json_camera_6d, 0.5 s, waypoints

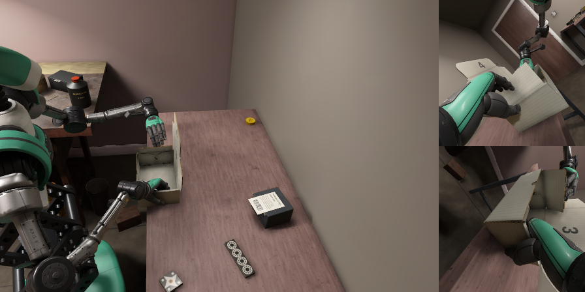R -224 214 1192, 50 65 58, -18 -57 80, 3, tips 16 37 124, 21 55 123, 5 55 123, -12 55 121, -28 58 109. L -276 -4 1335, 26 97 0, -19 5 98, 44, tips 16 -30 126, 20 -83 128, 4 -94 126, -12 -97 121, -28 -98 106. Base. Camera 1805, 6 -78 -63
{"right": {"position": [-0.224, 0.214, 1.192], "rotation": [-0.846, 0.506, 0.169, -0.183, -0.573, 0.799], "gripper": 0.003, "thumb": [0.016, 0.037, 0.124], "index": [0.021, 0.055, 0.123], "middle": [0.005, 0.055, 0.123], "ring": [-0.012, 0.055, 0.121], "little": [-0.028, 0.058, 0.109]}, "left": {"position": [-0.276, -0.004, 1.335], "rotation": [-0.948, 0.252, -0.196, -0.190, 0.051, 0.981], "gripper": 0.044, "thumb": [0.016, -0.030, 0.126], "index": [0.020, -0.083, 0.128], "middle": [0.004, -0.094, 0.126], "ring": [-0.012, -0.097, 0.121], "little": [-0.028, -0.098, 0.106]}, "base": [0.000, 0.000, 0.000]}

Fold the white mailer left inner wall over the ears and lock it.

{"right": {"position": [-0.224, 0.225, 1.198], "rotation": [-0.856, 0.495, 0.152, -0.183, -0.563, 0.806], "gripper": 0.000, "thumb": [0.021, 0.075, 0.102], "index": [0.020, 0.041, 0.116], "middle": [0.005, 0.048, 0.120], "ring": [-0.012, 0.052, 0.120], "little": [-0.027, 0.058, 0.109]}, "left": {"position": [-0.270, 0.027, 1.327], "rotation": [-0.948, 0.251, -0.197, -0.193, 0.039, 0.980], "gripper": 0.052, "thumb": [0.015, -0.013, 0.125], "index": [0.022, -0.081, 0.125], "middle": [0.004, -0.080, 0.125], "ring": [-0.012, -0.082, 0.122], "little": [-0.028, -0.083, 0.109]}, "base": [0.000, 0.000, 0.000]}
